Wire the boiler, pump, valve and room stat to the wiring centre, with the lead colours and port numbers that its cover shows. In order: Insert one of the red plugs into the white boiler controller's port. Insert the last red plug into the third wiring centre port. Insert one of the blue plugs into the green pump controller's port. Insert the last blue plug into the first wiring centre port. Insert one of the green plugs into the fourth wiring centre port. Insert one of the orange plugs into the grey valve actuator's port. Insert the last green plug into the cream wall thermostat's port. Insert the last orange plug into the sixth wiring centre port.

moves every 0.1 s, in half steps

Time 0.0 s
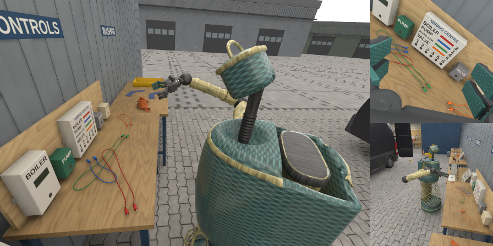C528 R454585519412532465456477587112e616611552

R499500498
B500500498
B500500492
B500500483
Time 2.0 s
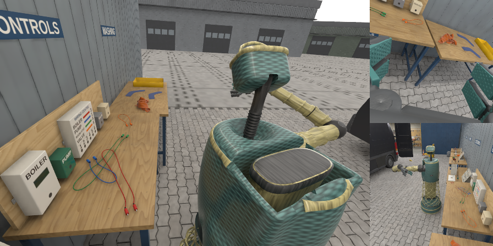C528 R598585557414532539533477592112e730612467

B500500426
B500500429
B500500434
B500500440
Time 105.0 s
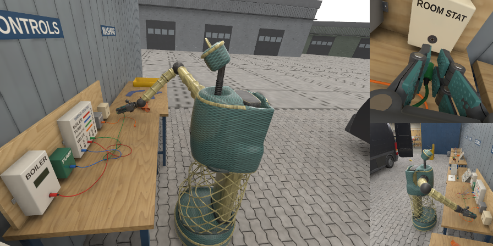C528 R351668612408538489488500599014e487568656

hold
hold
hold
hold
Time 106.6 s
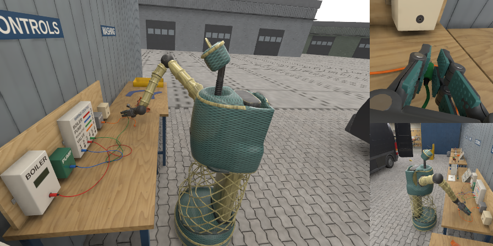C528 R366670601418540540544500590014e464550628

R521506480500538500500e451502446
R523508479501536502500
R524508481504536502500
R524510481503536501500
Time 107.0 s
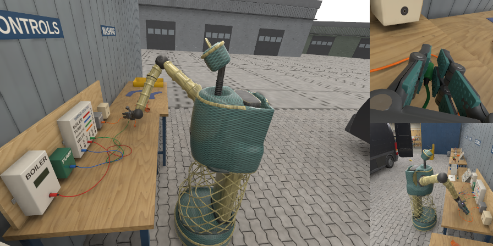C528 R371672596433539564569500572014e454552617

R521514480501536502500
R522518482502534503500
R520526483501526502500
R515528486500518500500e468524470
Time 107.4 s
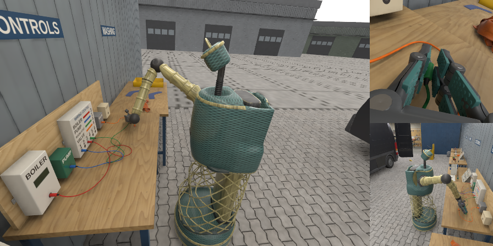C528 R375676593447538576582500557014e445557609

R509526492500510500500
R504520495
R503512498
hold
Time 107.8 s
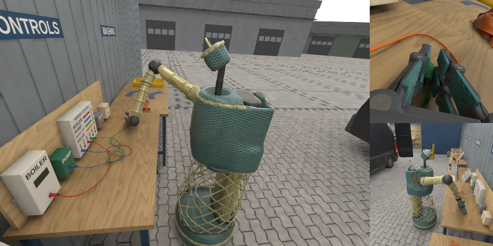C528 R377680592451538578585500553014e442561606

hold
hold
hold
R501500502
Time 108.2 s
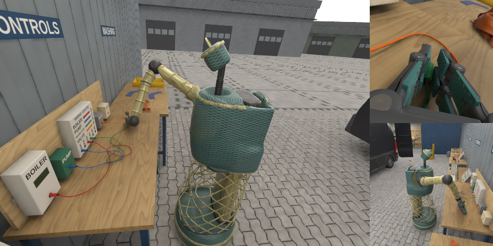C528 R377680592451538578585500553014e442560606

R500498500
R499498498
hold
hold
R500500500500500500516
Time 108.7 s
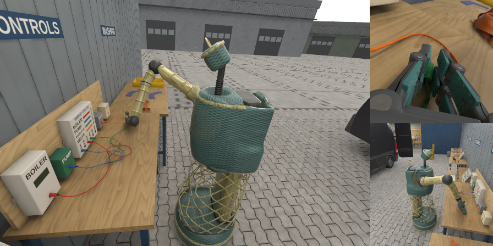C528 R377680592451538578585500553014e442560607

hold
hold
hold
hold
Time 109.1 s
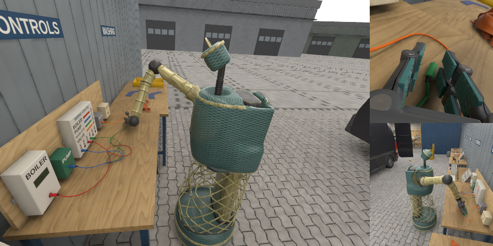C528 R377680592451538578585500553030e442561607

hold
R501486497
R501472495
R502460487
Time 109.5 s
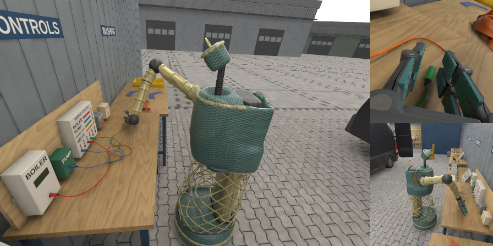C528 R377677592451538578585500553030e443559607

R505458481
R505468481
R505482485
R502492492
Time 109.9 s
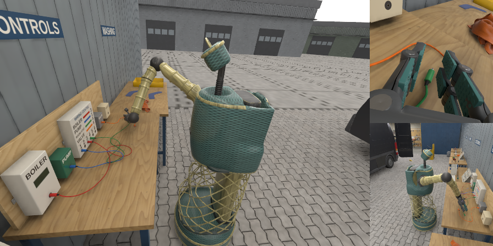C528 R378671588451538578585500553030e445554606

hold
hold
R501508506500506500500
R500518512500512500500
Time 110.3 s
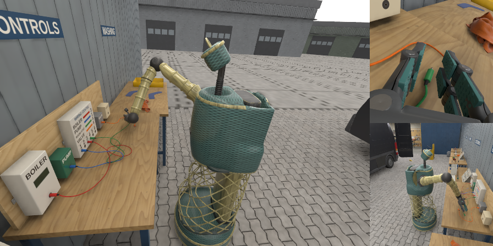C528 R378672589453538580586500551030e444555606

R498526515502520499500
R498532520502526499500
R499534514500520500500
R500530507501512502500
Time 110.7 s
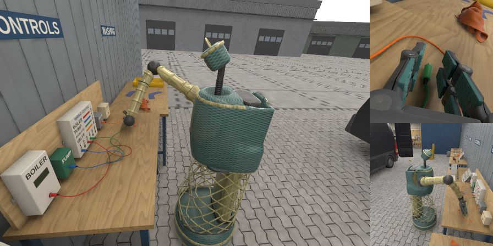C528 R377679592466537586593500537030e440562604

R501520502501506502500
R502512499
R501506497
R499504498
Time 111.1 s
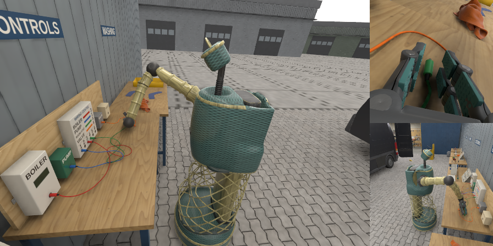C528 R377681592467537587594500535030e438565603

hold
hold
R500502500499500498471
hold
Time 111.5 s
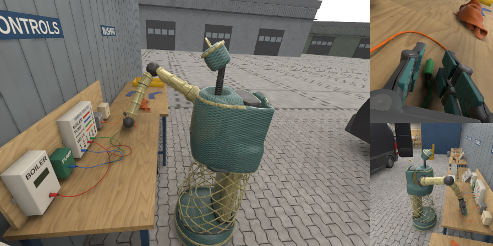C528 R377681592467537587594500535027e438565603

hold
hold
hold
hold
R501486502
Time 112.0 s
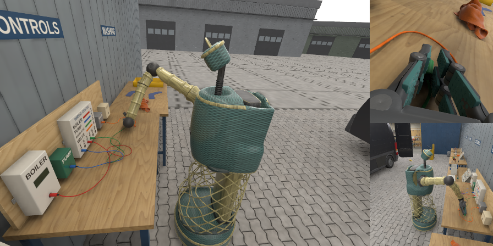C528 R377681592467537587594500535013e438565603

R501470502500498500500
R501456502503488501500
R498450504507478503500
R495454503510472505500
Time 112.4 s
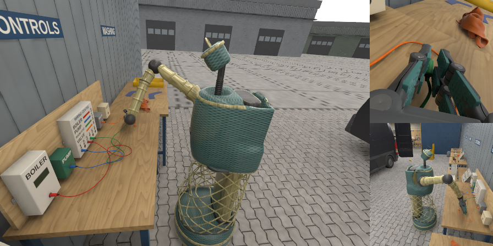C528 R377675593462536585591500541013e442558605

R493460504511470507500
R492466507512468509500
R492472510512466509500e521470504
R490476511511466507500
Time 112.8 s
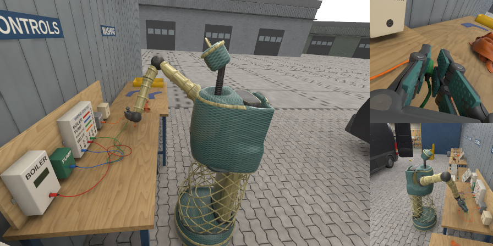C528 R375666595438525575577500564013e447551607

R488480514510466508500
R486484520507466508500
R483488522503466505500
R480492521501464502500
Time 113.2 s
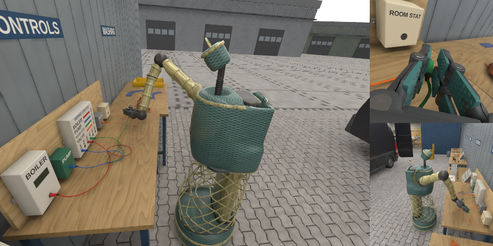C528 R372662599420518557558500581013e454547612

R477494521500464500500e551498565
R477496523498464497500e565510587
R476498526496464493500e567506579
R475500524497464490500
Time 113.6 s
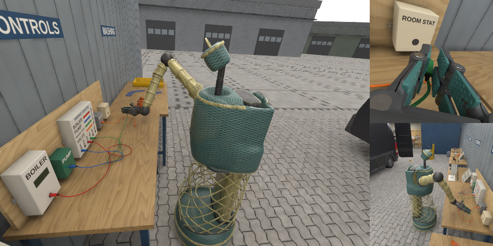C528 R367661604408520534535500594013e466547627

R473500521497464488500
R471502522498466485500e562512563
R470506523498468485500e564530576
R466510521498468485500e553536564
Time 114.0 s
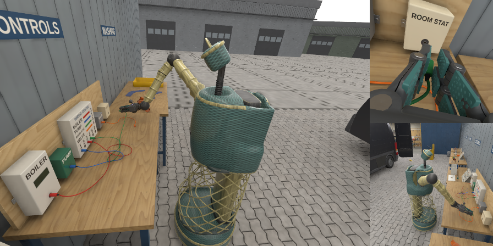C528 R360662608405530509510499600013e478550640

R464512515499470487500e538534547
R466514509501474490500
R471516506500478493500e524554547
R477516505e514554538
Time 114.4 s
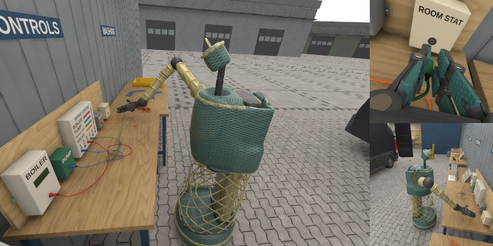C528 R353666610408538491489499599013e484559650

R481514504e502540522
R488508500e499520510
Re499508503
hold
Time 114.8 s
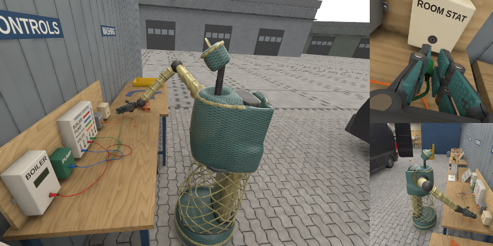C528 R351668611408538489488500599013e485564652

R500498496
hold
R492500498500498500500
R484498496
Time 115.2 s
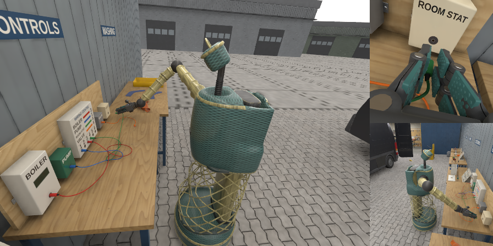C528 R350668611408538489488500599013e484564652

R473498493
R463498492
R465500496e471502483
R471498499e478502487
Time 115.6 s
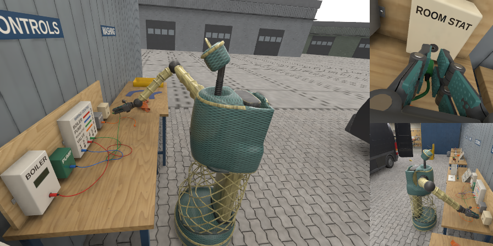C528 R343668610408538489488500599013e479565649

R479498496e483506491
R481498495e486506492
R482500494e486504492
R485498495e489502493
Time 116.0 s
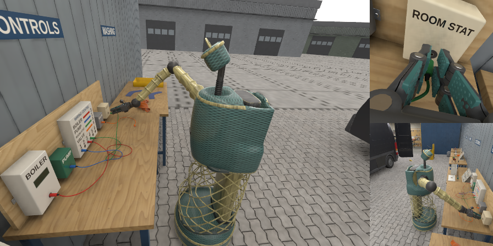C528 R338668609408538489488500599013e475566648

R489496497e492502495
R492498498e495500496
R492498498e492502495
R489500497e492502495
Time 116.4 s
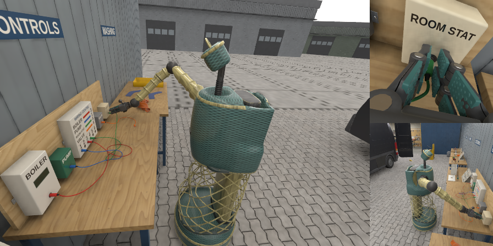C528 R336668609408538489488500599014e474566646

R489500497e492502495
R486500497499498503500e492508498
R479500496e489512497
R474500495500500504500e486516497
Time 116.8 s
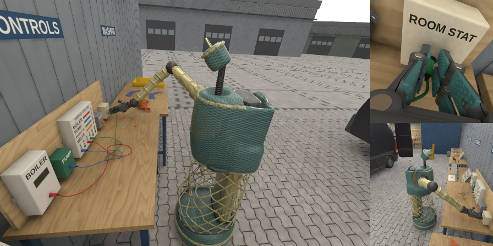C528 R335668609408538488487500599014e472567646

R471498494e484518496
R471498494500500507500e486516497
R475498494e487518498
hold
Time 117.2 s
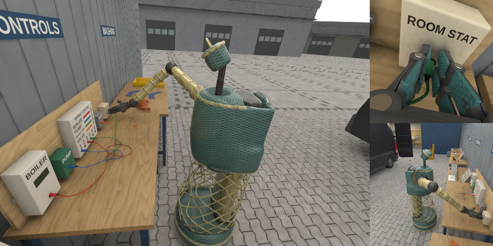C528 R333668609408537488487500599014e471568645

R477498493
hold
hold
R482498494
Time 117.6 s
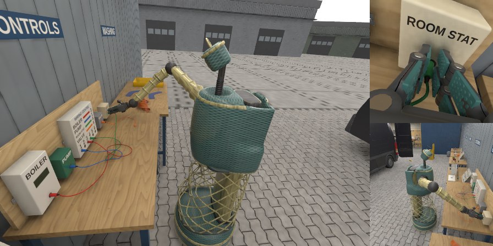C528 R333668609408537489488500599014e471568645

R488498496499498503500
R492498495500498500500
R498498497
R501500497500500500500
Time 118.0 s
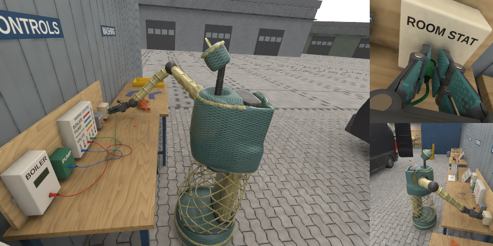C528 R333668609408537488487500599014e471567645

hold
R501500497
hold
hold
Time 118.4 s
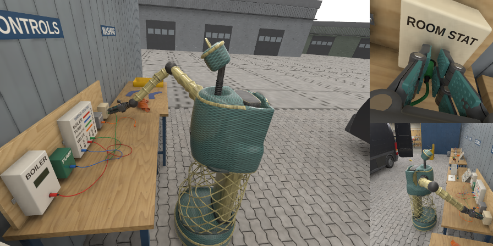C528 R333668609408537489488500599014e471567645

R501500497500498500516
hold
hold
R502498499
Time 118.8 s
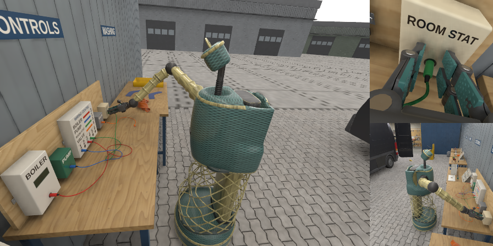C528 R333668609408537488487500599030e472568646

hold
hold
hold
R513490499
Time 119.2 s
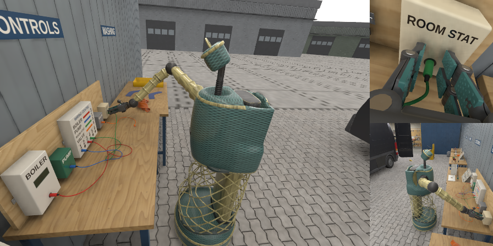C528 R333668609408537488487500599030e472568646

R532478499
R557466494e541460510
R576462487
R589466477
